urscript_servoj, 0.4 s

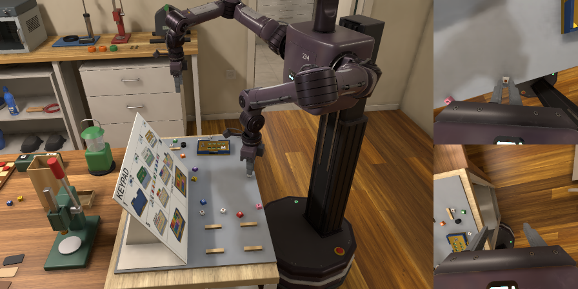R joints 135 60 -135 93 -84 20 -41, 480 -408 188, 0 0 -100, -40 -92 0, 77. L joints 108 28 -122 120 -62 2 -44, 375 99 41, 0 0 -100, -67 -74 0, 13. Torso joints 685. Base. Camera 828 955 800, -30 -78 -56, -93 37 -3
servoj([2.3535, 1.0509, -2.3634, 1.6206, -1.4668, 0.3515, -0.7195]) # right
rq_move(76) # right
servoj([1.8862, 0.4900, -2.1370, 2.0941, -1.0752, 0.0407, -0.7745]) # left
rq_move(226) # left
set_torso([0.685])
set_base([0.000, 0.000, 0.0000])

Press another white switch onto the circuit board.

servoj([1.8652, 0.4825, -2.1478, 2.0807, -1.0643, 0.0208, -0.7814]) # left
rq_move(255) # left
set_base([0.000, 0.000, 0.0002])
